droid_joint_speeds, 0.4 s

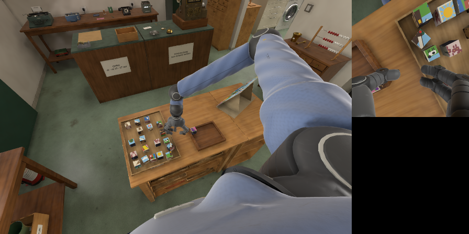R joints 86 47 -124 108 -55 -14 95, 626 -310 96, 1 0 -100, 61 79 1, 44, tips 0 -34 159, 15 33 160, -15 33 160. Torso joints 909. Base. Head -28 50. Camera 125 -45 959, 56 -30 -77, -47 -88 0

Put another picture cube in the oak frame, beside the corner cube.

[-0.09, -0.31, 0.00, -0.10, 0.02, -0.03, -0.96, 0.71, 0.000, 0.000, 0.000, 0.000, 0.000, 0.000, 0.000, 0.000, 0.000, 0.006, 0.000, 0.000, -0.002, 0.00, 0.00]
